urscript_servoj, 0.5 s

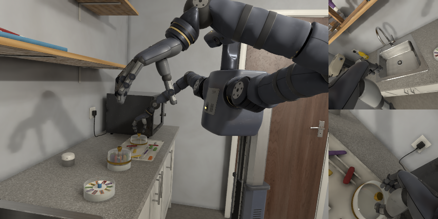R joints 19 104 -61 93 108 -12 -5, 393 -618 96, 0 0 -100, 99 -17 0, 39, tips 15 20 124, 21 73 125, 4 74 125, -13 74 122, -27 76 109. L joints 15 103 10 113 97 -74 26, 444 419 421, 0 0 -100, -100 0 0, 96, tips 15 12 123, 21 -106 124, 4 -106 125, -13 -107 122, -28 -104 102. Torso joints 841. Base. Camera 491 898 463, -17 -98 -13, -98 17 5
servoj([0.3323, 1.8080, -1.0672, 1.6316, 1.8928, -0.2027, -0.0935]) # right
rq_move(151) # right
set_thumb([0.015, 0.020, 0.124]) # right
set_index([0.021, 0.073, 0.125]) # right
set_middle([0.004, 0.074, 0.125]) # right
set_ring([-0.013, 0.074, 0.122]) # right
set_little([-0.027, 0.076, 0.109]) # right
servoj([0.2619, 1.8054, 0.1830, 1.9678, 1.6957, -1.2958, 0.4464]) # left
rq_move(0) # left
set_thumb([0.015, 0.012, 0.123]) # left
set_index([0.021, -0.106, 0.124]) # left
set_middle([0.004, -0.106, 0.125]) # left
set_ring([-0.013, -0.107, 0.122]) # left
set_little([-0.028, -0.104, 0.102]) # left
set_torso([0.841])
set_base([0.000, 0.000, 0.0000])

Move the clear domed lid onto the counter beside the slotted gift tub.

servoj([0.3016, 1.7476, -1.0761, 1.5901, 1.8501, -0.1621, -0.0760]) # right
rq_move(171) # right
set_thumb([0.015, 0.024, 0.124]) # right
set_index([0.021, 0.069, 0.125]) # right
set_middle([0.004, 0.069, 0.125]) # right
set_ring([-0.013, 0.069, 0.122]) # right
set_little([-0.027, 0.071, 0.109]) # right
set_base([0.000, 0.000, -0.0001])
